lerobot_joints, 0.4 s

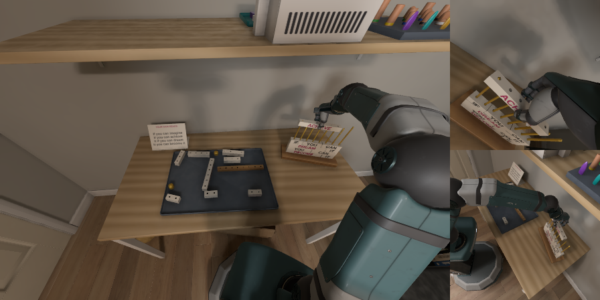R joints -4 24 83 34 -11, 700 48 990, 5 -11 -99, 98 21 2, 20, tips 15 29 124, 24 64 126, 7 64 126. Torso joints 487. Base. Head 26 49. Camera 11 207 1437, 60 28 -75, 43 -90 0
{"j1.pos": -3.5, "j2.pos": 24.3, "j3.pos": 82.8, "j4.pos": 34.2, "j5.pos": -11.0, "grip.pos": 21, "thumb_x.pos": 14.9, "thumb_y.pos": 29.4, "thumb_z.pos": 124.2, "index_x.pos": 23.8, "index_y.pos": 64.2, "index_z.pos": 125.5, "middle_x.pos": 6.7, "middle_y.pos": 64.2, "middle_z.pos": 125.5, "t1.pos": 487.4, "forward.pos": 0.0, "left.pos": 0.0, "turn_left.pos": 0.0, "pan.pos": 25.5, "tilt.pos": 48.6}

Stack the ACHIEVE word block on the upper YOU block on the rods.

{"j1.pos": -3.5, "j2.pos": 25.5, "j3.pos": 86.1, "j4.pos": 29.7, "j5.pos": -11.0, "grip.pos": 5, "thumb_x.pos": 16.4, "thumb_y.pos": 39.0, "thumb_z.pos": 121.9, "index_x.pos": 23.4, "index_y.pos": 60.8, "index_z.pos": 124.8, "middle_x.pos": 6.9, "middle_y.pos": 59.3, "middle_z.pos": 123.0, "t1.pos": 487.4, "forward.pos": 0.1, "left.pos": 0.0, "turn_left.pos": 0.0, "pan.pos": 25.5, "tilt.pos": 48.6}
